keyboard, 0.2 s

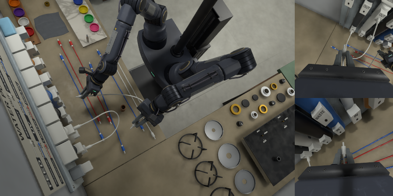R -131 1090 320, -53 75 -40, -12 40 91, 14. L 127 941 158, -51 77 -37, -71 -15 69, 12. Base. Camera 2087, 18 94 28, 98 -18 0

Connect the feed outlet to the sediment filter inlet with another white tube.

R> d17 f9 s40 k2 q6 x14 L> a26 f1 s39 e5 j1 x12
